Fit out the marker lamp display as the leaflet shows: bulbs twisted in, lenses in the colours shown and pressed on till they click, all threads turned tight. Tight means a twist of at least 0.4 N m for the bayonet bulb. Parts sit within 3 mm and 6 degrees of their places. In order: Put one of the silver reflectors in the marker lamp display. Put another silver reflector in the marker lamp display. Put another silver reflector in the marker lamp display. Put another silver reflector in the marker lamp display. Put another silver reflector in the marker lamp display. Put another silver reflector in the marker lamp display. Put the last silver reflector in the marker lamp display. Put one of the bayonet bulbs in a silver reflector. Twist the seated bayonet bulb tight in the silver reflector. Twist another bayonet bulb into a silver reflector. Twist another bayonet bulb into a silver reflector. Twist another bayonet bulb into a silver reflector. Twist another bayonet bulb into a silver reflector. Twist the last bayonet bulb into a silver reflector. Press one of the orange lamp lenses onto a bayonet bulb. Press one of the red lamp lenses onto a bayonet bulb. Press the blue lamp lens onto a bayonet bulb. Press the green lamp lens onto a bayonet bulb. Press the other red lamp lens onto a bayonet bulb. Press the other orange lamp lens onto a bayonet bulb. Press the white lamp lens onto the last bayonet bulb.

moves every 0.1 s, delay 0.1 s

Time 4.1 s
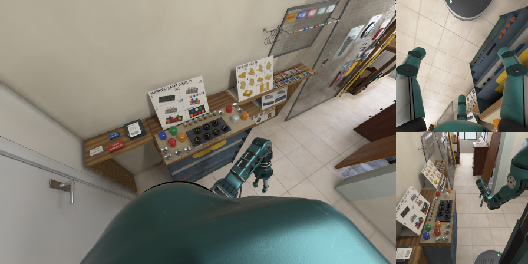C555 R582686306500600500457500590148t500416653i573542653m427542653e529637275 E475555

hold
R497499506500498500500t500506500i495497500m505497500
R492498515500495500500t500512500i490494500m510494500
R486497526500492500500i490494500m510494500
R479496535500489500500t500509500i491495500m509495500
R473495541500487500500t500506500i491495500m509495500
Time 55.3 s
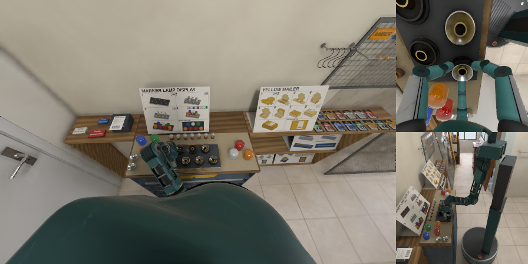C555 R468676324500600500451500413045t500471652i528516652m473515652e497646262 E525555

R499495500i502501500
R496486500500501500500i501500500
R485480498
R470480497500498500500
R457485495500497499500
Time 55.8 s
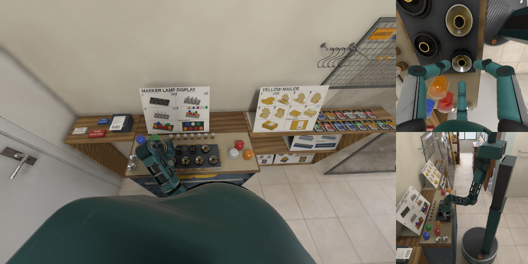C555 R461669323499600500451500413053t500465652i530517652m470517653e492644265 E525555

R450492494500497499500
R448497494500497500500
R448499494500497501500
R447499494
R447500494
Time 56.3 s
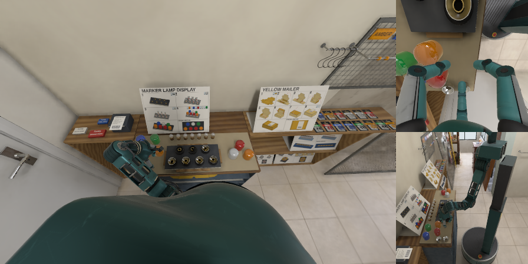C555 R434667320500600500455501411053t500465652i530517652m470517653e475637269 E525555

R450500495
R454500495
R463501496
R475503497500501501500
R487503498
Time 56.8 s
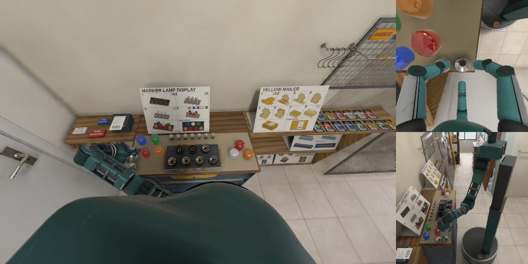C555 R412668317500600500455500411053t500465652i530517652m470517653e461627271 E525555

hold
hold
hold
hold
R500509500
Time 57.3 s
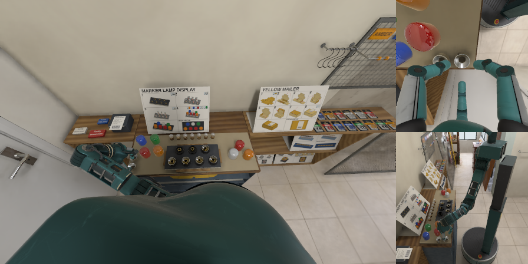C555 R411668317500600500454500411053t500465652i530517652m470517653e460626271 E525555

R500517500
R501524500
R501525500
R500522500500500500500
R500515500t500503500i498499500m503498500
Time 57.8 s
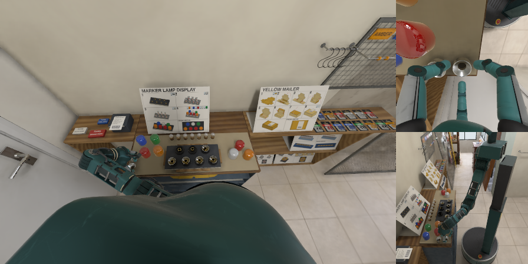C555 R411679317500600500454500411053t500465652i530517652m470517653e461627271 E525555

R500508500t500508500i494496500m508496500
Rt500512500i490494501m511494500
Rt500505500i496498501m504498500
R500500500t500504498i495497498m506497497
Rt500508496i489494494m512493494
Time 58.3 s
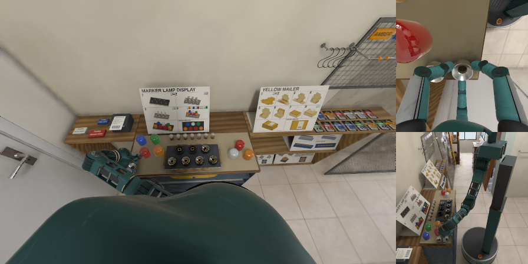C555 R411682317500600500455500411040t500472653i525514653m476514653e461628271 E525555

Rt500514494i483490491m518489491
R500498500
R503491501
R507482502t500512495
R516474506500502500500
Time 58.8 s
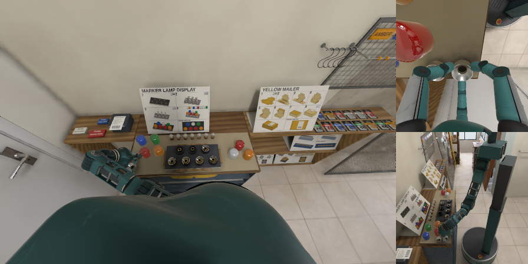C555 R412678317500600500455500411037t500474652i524514652m477513652e462628271 E525555

R526471510500504500500
R536475514500506500500
R543481517500508500500
R546487518499509499500
R547492518499509499500
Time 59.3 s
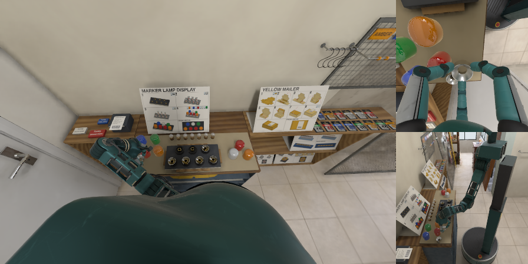C555 R431666325499600500444500417037t500474652i524514652m477513652e471633274 E525555

R547496518500510499500
R547499517500510499500
R548500518500511500500
R548501518500511500500
R548501518500512499500
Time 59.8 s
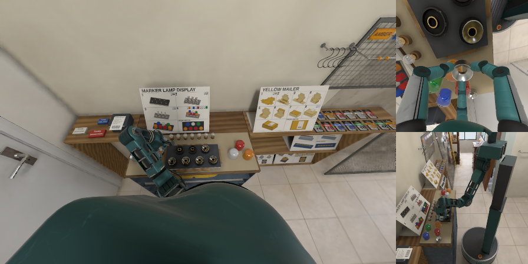C555 R457665335499600500429499430037t500474652i524514652m477513652e483637277 E525555

R546502518500511499500
R542506516500510499500
R534511513500509499500
R521514508
R508514503
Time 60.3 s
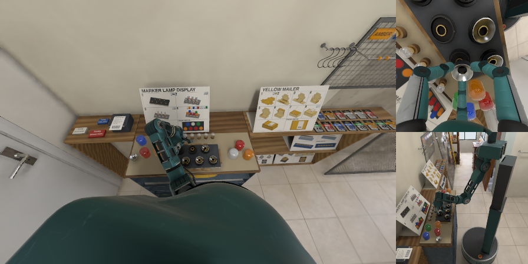C555 R477669342500600499418500442037t500474652i524514652m477513652e491638280 E525555

R501509501
R500503500501501500500
hold
R500500500500500500500
hold
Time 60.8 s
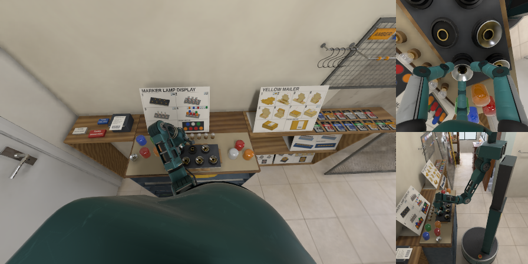C555 R477672343500600500418500443037t500474652i524514652m477513652e492639279 E525555

R500500500
R500501499
R500503499
R500505499
R500506500
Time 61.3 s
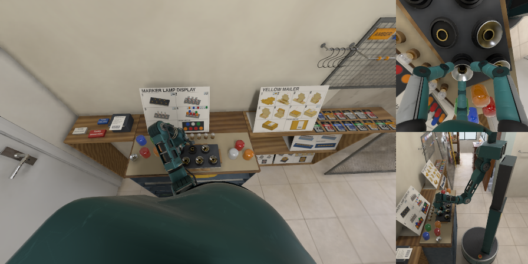C555 R477673342500600500418500443037t500474652i524514652m477513652e492639279 E525555

R500505500
R500505500
R500504500
R500504500
R500504500t500509497i488494495m513492494
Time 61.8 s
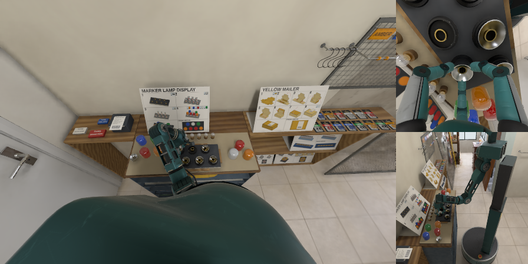C555 R477675343500600500418500443037t500474651i523513651m477513652e492639278 E525555

R500504500t500503499i496498499m505497498
R500504500t500499500i500500501m499500500
Rt500499500i501501500
Rt500498500i501501500m499501500
Rt500498500i502501500m498501500
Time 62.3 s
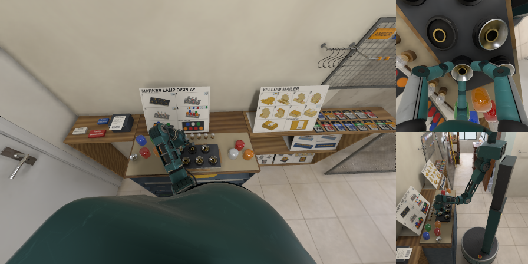C555 R477676342500600500418500443041t500472652i525515652m475515652e493640278 E525555

Rt500495500i504502500m495503500
Rt500495500i504503500
R500499500
R497491500500499500500t500498501i502501501
R492483499500498500500t500498501
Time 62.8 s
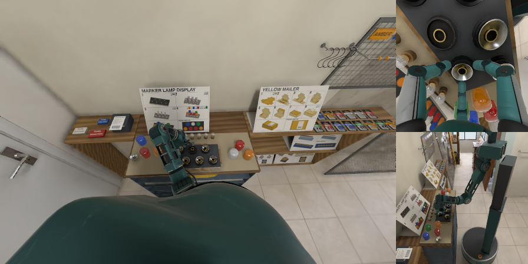C555 R477674342500600500418500442052t500466652i530517652m470517652e492639278 E525555

R478480496500494500500
R464482494500490500500
R454488493500487500500
R449494493500486500500
R447498492500486500500
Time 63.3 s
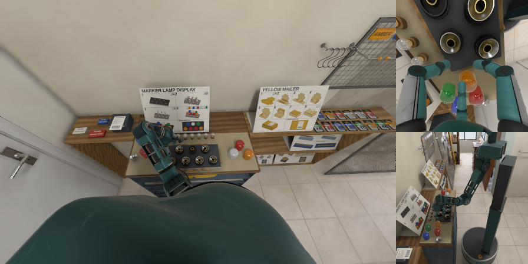C555 R457667340500600500430500428053t500465653i530517653m470517652e483636280 E525555

R448500492500487500500
R448500492500488501500
R448500492500488501500
R448500492500488501500
R448500492500489501500
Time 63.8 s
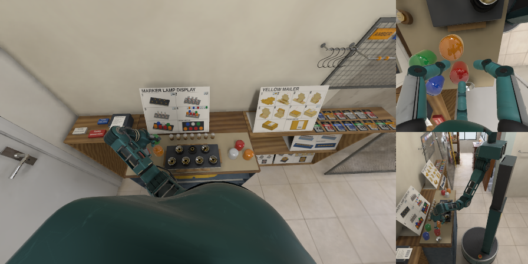C555 R429667335500600500449500414053t500465653i530517653m470517652e468628280 E525555

R452500493500491501500
R458500493500492500500
R470502495500494500500
R482503497500497501500
R492503499
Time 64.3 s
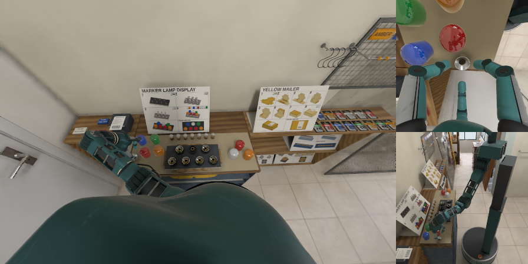C555 R410668332501600500460500408053t500465653i530517653m470517652e457619280 E525555

hold
hold
hold
R501508500
R501516500
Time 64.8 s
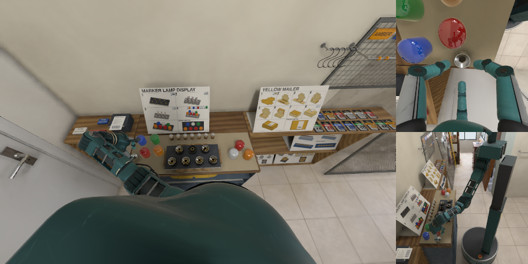C555 R409669332500600500460500408053t500465653i530517653m470517652e457619280 E525555

R502523500
R501525500
R501522500
R500515500t500503500i497498500m502499500
R500508500t500509500i492496500m507496500
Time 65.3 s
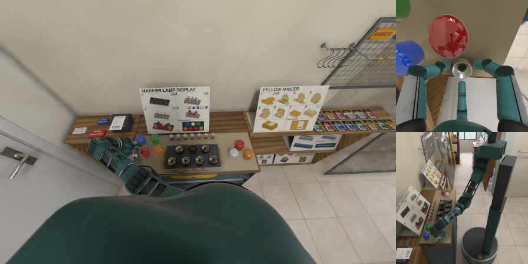C555 R409681332500600500460500408052t500465653i530517653m470517652e458620280 E525555

R500503500t500513500i490494500m510494500
Rt500503499i496498499m504498499
R500500500t500507497i490495496m509495496
Rt500511495i484491492m515491493
Rt500515494i482489491m518490492
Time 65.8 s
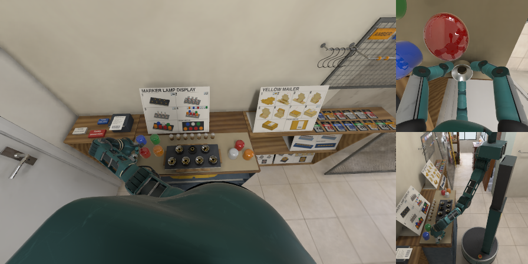C555 R409682332500600500460500408038t500473652i523514652m476514652e457620280 E525555

R500498500
R500489500i483490492m516491493
R500479500
R500466500t500513495
R504459500
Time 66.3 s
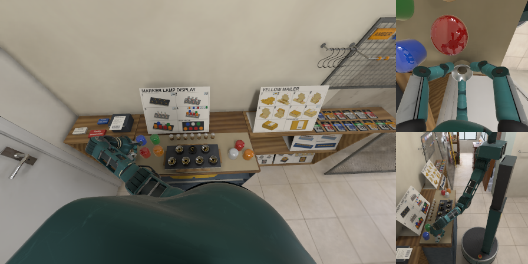C555 R409673332500600500460500408037t500473652i523513652m477513652e458620280 E525555

R521466502500503500500
R541481505500507500500
R552493506499509499500
R555499507499509499500
R555501507500510499500
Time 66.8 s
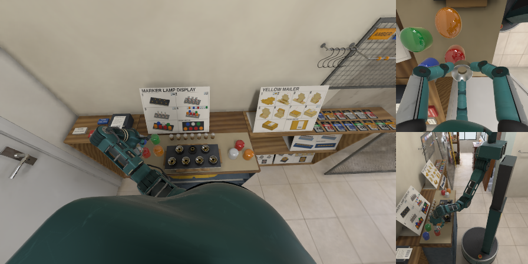C555 R429663334499600500450500413037t500473652i523513652m477513652e468628280 E525555

R553501507500511499500
R552500507500511499500
R553500507500512500500
R554500507500513500500
R554501507500513499500
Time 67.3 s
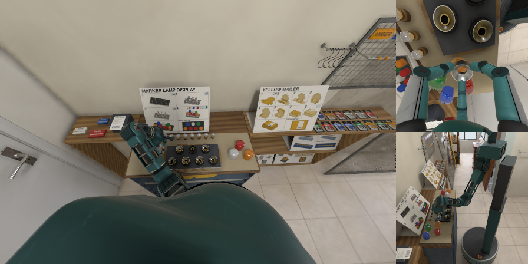C555 R458663338499600501432500426037t500473652i523513652m477513652e483636279 E525555

R553500506499513499500
R553500506499514499500
R553501507500514499500
R551503507500514499500
R546509506500513499500i484489492m516490493
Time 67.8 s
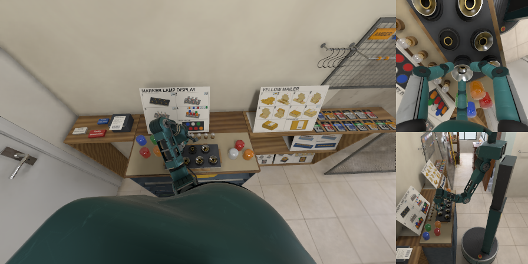C555 R487664342500600500416500446037t500473652i523513652m477513652e495639280 E525555

R537516504500510500500i484489492m516490493
R520518502500506500500i484489492m516490493
R506517501i484489492m516490493
R500510500i484489492m516490493
R499503500i484489492m516490493
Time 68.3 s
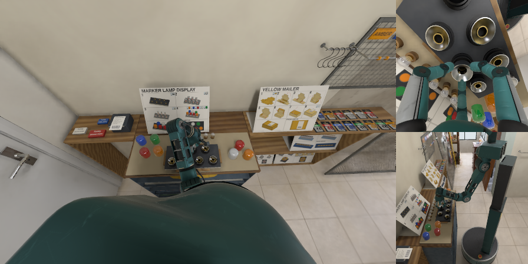C555 R497671343500600500411499455037t500473652i523513652m477513652e500641278 E525555

Ri484489492m516490493
Ri484489492m516490493
Ri484489492m516490493
R500500500500498500500i484488492m516490493
R500502500500497500500i484488492m515490493
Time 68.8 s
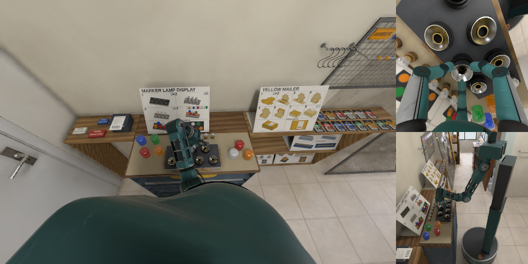C555 R497671343500600500411500454037t500473652i523513652m477513652e500641278 E525555

R500504500i484488492m515490493
R500505499i484488492m516490493
R500505499i484488492m516490493
R500505500i484488492m515490493
R500505500i484488492m515490493
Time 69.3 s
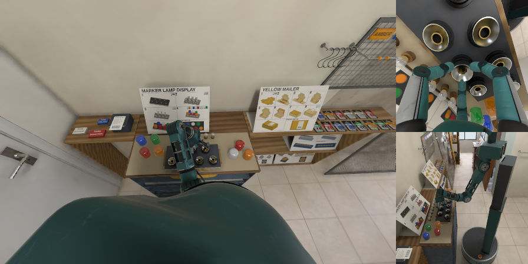C555 R497674343500600500412500452037t500473652i523513652m477513652e500641277 E525555

R500505500i484488492m515490493
R500504500i484488492m515490493
R500502500t500510496i488491494m512492495
R500501500t500503499i496497499m504497499
R500501500t500499500i501500500m499500500
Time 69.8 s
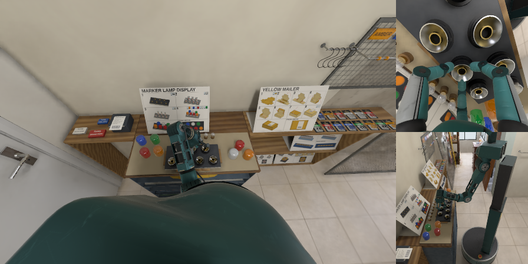C555 R497676343500600500412500452037t500473652i523513652m476514652e500642277 E525555

Rt500499500i501501500
Rt500498500i501501500m499501500
Rt500498500i502501500m498501500
Rt500495500i505503500m495503500
hold
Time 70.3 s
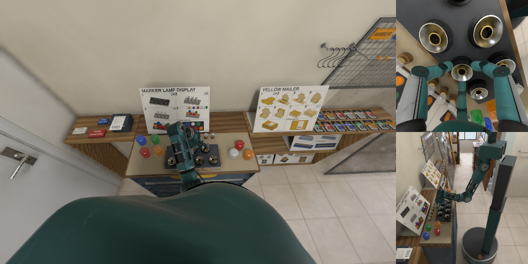C555 R497676343500600500412500452045t500469652i526515652m474515652e500642276 E525555

Rt500496500
R500499500
R500494500e500494499
R500486500e500486499
R500480500e500480500
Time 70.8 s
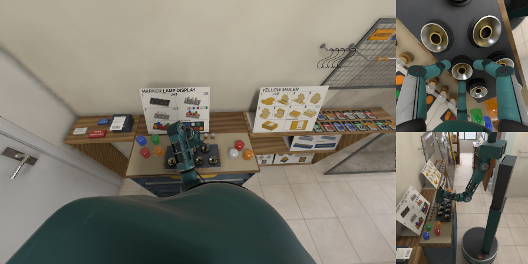C555 R497676343500600500412500452052t500465652i530517652m470517652e500642276 E525555

R500478500e500479500
R500481500e500480499
R500490500e500488499
hold
hold
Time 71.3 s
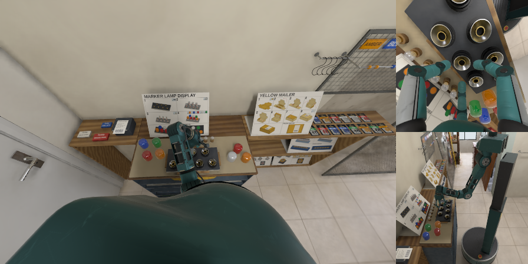C555 R496676343500600500412500452053t500465652i530517652m470517652e500642276 E525555

hold
hold
R500498501
R500494508
R500491517500499500500t500502500i498499500m502499500
R499493530t500504500i496498500m504498500
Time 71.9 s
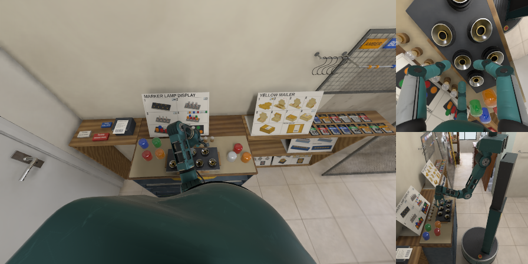C555 R496674346500600500412500452053t500465652i530517652m470517652e500640280 E525555

R498497541500499500500t500504500
R498502544501499500500t500504500i496498500m504498500
R498507540501498500500t500504500i496498500m504498500
R499510527t500502500i499499500m501499500
R500510514t500503499i495497498m505497498
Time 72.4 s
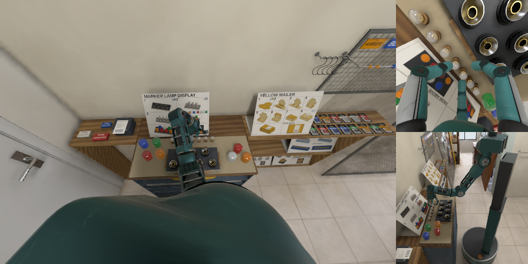C555 R495675366500600499414500450040t500471652i525514652m475514652e497630295 E525555

R500507505t500501500i498499500m501499500
Rt500503499i495497499m504497499
R500500500t500508497i490494496m509495496
Rt500500501i501500501m500500501
R500502500t500501500i498499500m502499500
